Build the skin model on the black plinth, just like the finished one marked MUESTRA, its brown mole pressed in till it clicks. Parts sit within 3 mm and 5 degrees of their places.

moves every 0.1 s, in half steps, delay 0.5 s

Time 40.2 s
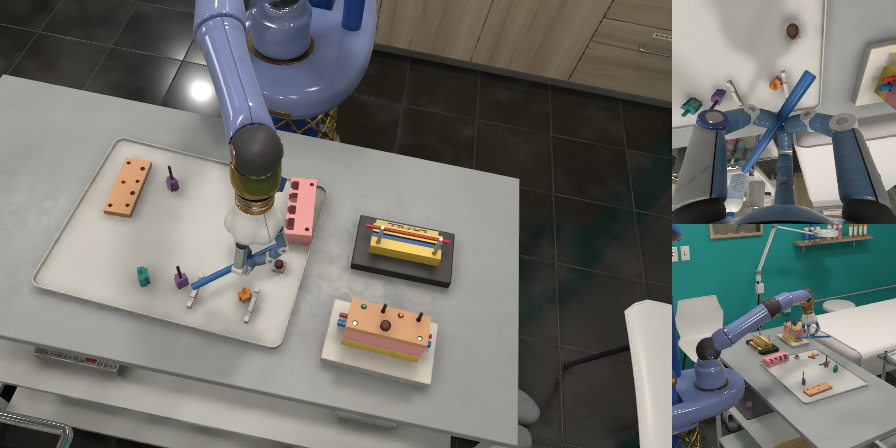C556 R483718372496599485564491424007t500483633i506506632m493506633e465653460

R570500531508422503500
R568500532508422503500
R567500531507424502500
R570500531508424500500e523514490
R570502531507422499500e525516488
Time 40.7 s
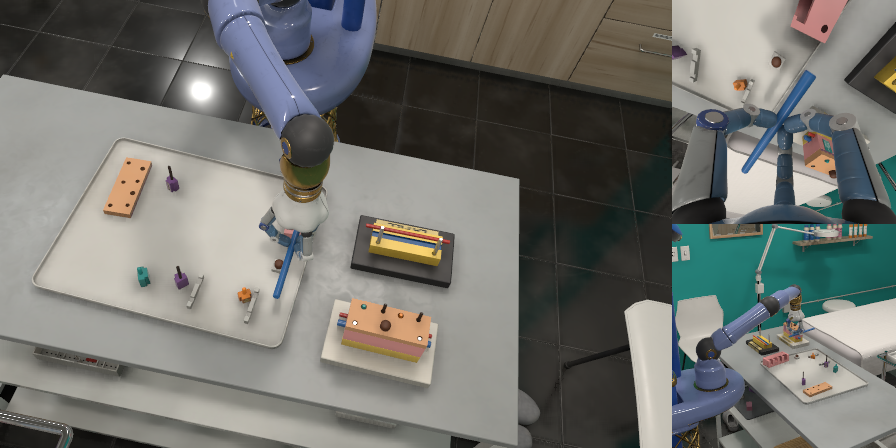C556 R502717380497600491599501484007t500483633i506506632m493506633e469652460

R570502531507422499500e529516490
R576504535507422499500e534516490
R585508539507426496500e541518489
R590518542504436496500e543520487
R586528540503450497500
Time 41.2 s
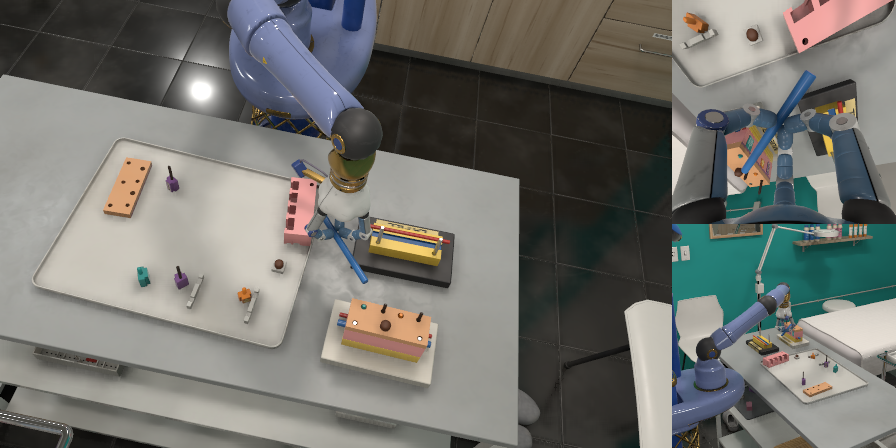C556 R520718388499600497585503552007t500483633i506506632m493506633e476654458

R556546525503470497500
R521562511501486499500
R501558501
R499544501
R500522500
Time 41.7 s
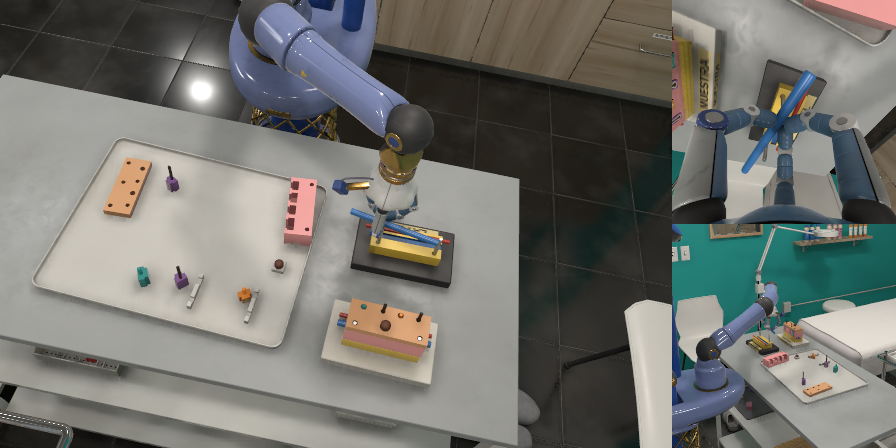C556 R542720398501600503533497594007t500483633i506506632m493506633e485658455

R499506499
hold
hold
R500500500
R500504500
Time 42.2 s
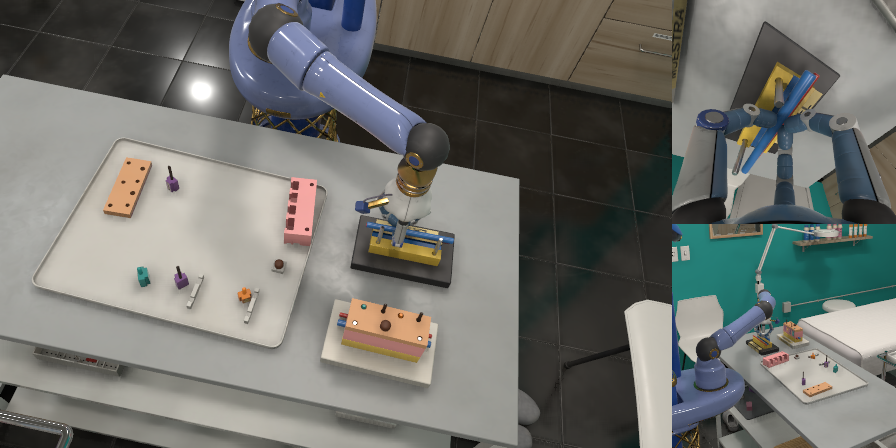C556 R549733401501600504519496598007t500483633i506506632m493506633e488664452

R499508501
R500510503
R500510503
R500508503
R500508500
R500508500
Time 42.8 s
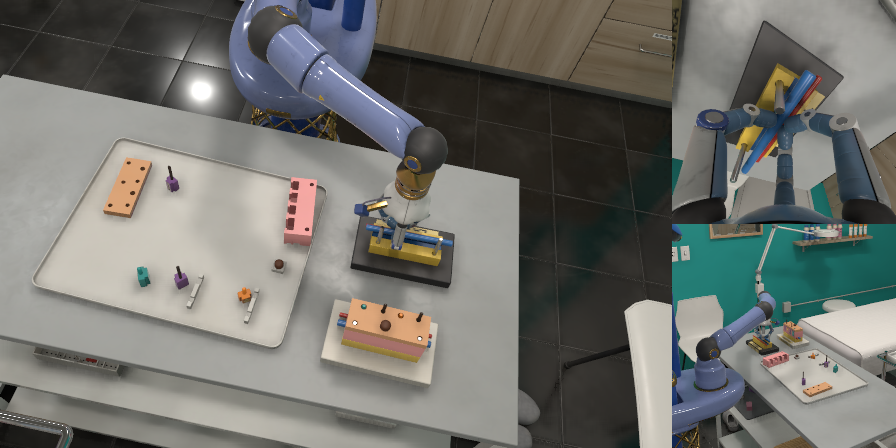C556 R549735401501600504519496598007t500483633i506506632m493506633e488664452

R500508500
hold
hold
hold
Rm503497496
